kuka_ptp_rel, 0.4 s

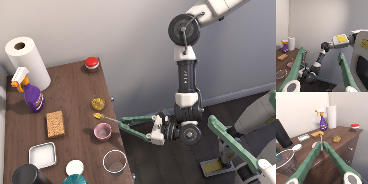R joints 77 -1 -123 68 17 -106 -63, 630 -116 90, 82 -54 -19, -55 -84 1, 7. L joints 49 60 -20 127 -39 32 -99, 427 143 483, 5 -100 -7, -99 -6 15, 124. Torso joints 536. Camera 706 338 905, -16 -57 -80, -96 28 0

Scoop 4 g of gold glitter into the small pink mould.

R: PTP_REL {A1 -2.84, A2 -4.12, A3 -1.57, A4 -5.69, A5 -1.03, A6 2.95, A7 1.99}
R: GRIP(0.0)
